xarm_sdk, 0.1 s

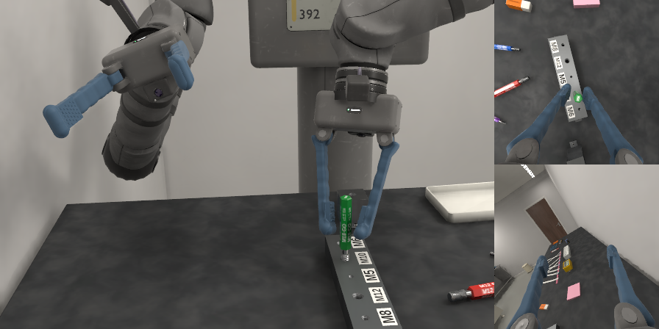R 637 -241 271, 100 0 -7, -2 -94 -34, 124. L 518 -10 73, 38 -12 -92, -29 -96 0, 25. Camera 1231 -57 421, -93 -9 -35, -8 100 -4
right.set_servo_cartesian([636.7, -241.1, 270.7, -101.6, -69.6, -79.2])
right.set_gripper_position(850)
left.set_servo_cartesian([517.9, -10.4, 72.7, 179.7, -23.3, -16.7])
left.set_gripper_position(173)

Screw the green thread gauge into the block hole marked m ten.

right.set_servo_cartesian([636.7, -241.1, 270.6, -101.6, -69.6, -79.1])
left.set_servo_cartesian([518.8, -9.3, 73.6, 179.8, -24.0, 22.8])
